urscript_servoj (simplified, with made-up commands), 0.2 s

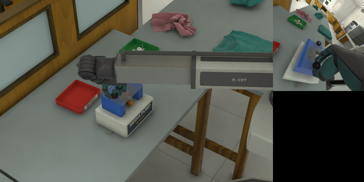R joints -28 87 238 -27 -113 130, 665 226 179, 0 0 -100, -29 -96 0, 25, tips 15 26 122, 24 65 123, 6 67 123, -8 31 78, -18 32 70. Torso joints 697. Base. Camera -139 1199 1337, 43 -60 -67, -82 -57 -2
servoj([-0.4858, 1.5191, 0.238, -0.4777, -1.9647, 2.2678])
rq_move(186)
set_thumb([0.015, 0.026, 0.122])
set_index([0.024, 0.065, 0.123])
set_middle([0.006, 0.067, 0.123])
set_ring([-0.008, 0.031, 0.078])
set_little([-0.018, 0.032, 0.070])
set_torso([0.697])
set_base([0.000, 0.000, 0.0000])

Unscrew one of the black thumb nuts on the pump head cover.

servoj([-0.5070, 1.5167, 0.212, -0.5664, -1.8373, 2.0406])
rq_move(238)
set_thumb([0.020, 0.062, 0.105])
set_index([0.021, 0.047, 0.117])
set_middle([0.005, 0.050, 0.115])
set_ring([-0.008, 0.030, 0.074])
set_little([-0.017, 0.031, 0.066])
set_base([0.000, 0.000, -0.0002])
